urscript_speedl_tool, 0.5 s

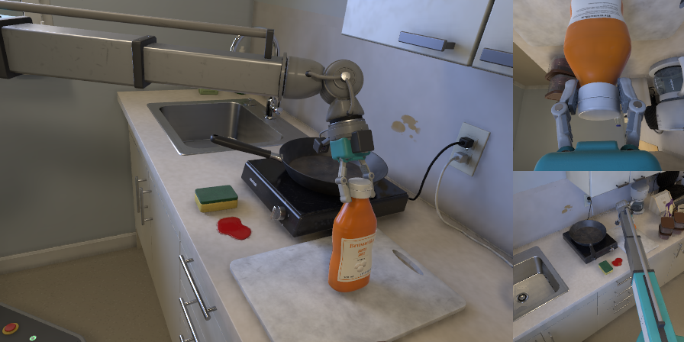R 205 307 545, 23 85 -47, 90 -1 43, 39. Camera 1408, 4 45 89, 100 -9 0

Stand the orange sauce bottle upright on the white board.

speedl(in_tool([-0.043, 0.001, 0.029, 0.00, 0.00, 0.00]), a=5)
rq_move(123)
